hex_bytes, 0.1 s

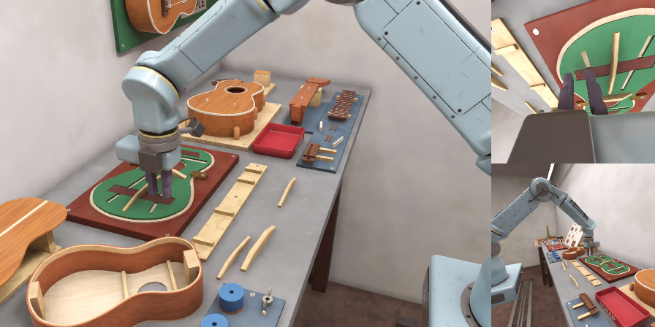R -135 427 667, 0 100 0, -93 0 37, 17. Base. Camera 488, 1 49 87, 100 -2 0

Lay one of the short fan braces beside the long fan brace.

87F6A28017FD80381CC38800800800
